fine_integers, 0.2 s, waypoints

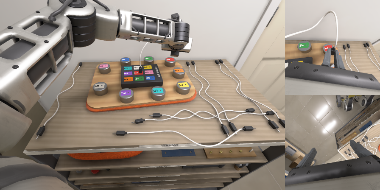R 343 -381 292, 0 0 -100, 0 100 0, 110. L 709 159 156, 79 18 -58, 23 -97 1, 12. Base. Head 26 43. Camera 114 36 422, 65 32 -69, 44 -90 0
34271,-38102,29209,15,31416,-5,11000,70883,15871,15616,-26918,-3167,-13792,1182,0,0,0,4544,7592

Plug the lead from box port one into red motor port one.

34259,-38089,29205,14,31420,7,11000,72993,15062,14222,-26348,-3108,-14729,0,-9,4,0,4540,7592
